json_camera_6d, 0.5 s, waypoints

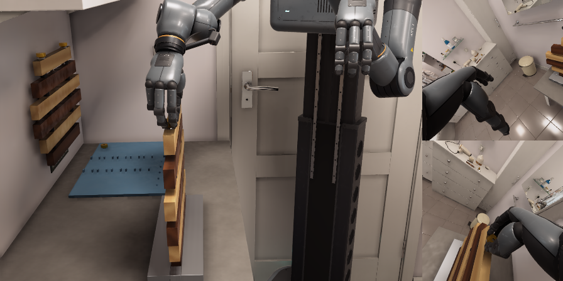R -81 -45 953, 2 94 33, -22 33 -92, 17, tips 17 29 123, 25 61 125, 6 64 125, -13 40 65. L 265 -154 919, 2 94 33, 23 -33 92, 96, tips 17 13 122, 29 -106 123, 6 -107 125, -18 -107 121. Camera 627, -2 -94 -33
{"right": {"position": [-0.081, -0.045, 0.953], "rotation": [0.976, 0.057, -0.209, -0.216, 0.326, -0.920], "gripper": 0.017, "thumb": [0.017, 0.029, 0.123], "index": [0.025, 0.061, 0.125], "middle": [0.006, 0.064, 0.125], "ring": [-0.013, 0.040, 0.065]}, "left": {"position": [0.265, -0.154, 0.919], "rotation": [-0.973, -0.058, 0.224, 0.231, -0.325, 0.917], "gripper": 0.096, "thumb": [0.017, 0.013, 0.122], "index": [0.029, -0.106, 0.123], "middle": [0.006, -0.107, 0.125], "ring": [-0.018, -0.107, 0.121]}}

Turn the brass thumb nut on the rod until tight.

{"right": {"position": [-0.080, -0.043, 0.953], "rotation": [0.271, 0.316, -0.909, -0.962, 0.105, -0.250], "gripper": 0.002, "thumb": [0.018, 0.040, 0.120], "index": [0.025, 0.056, 0.123], "middle": [0.006, 0.054, 0.121], "ring": [-0.013, 0.040, 0.059]}, "left": {"position": [0.266, -0.154, 0.919], "rotation": [-0.973, -0.059, 0.224, 0.230, -0.325, 0.917], "gripper": 0.096, "thumb": [0.017, 0.013, 0.122], "index": [0.029, -0.106, 0.123], "middle": [0.006, -0.107, 0.125], "ring": [-0.018, -0.107, 0.121]}}
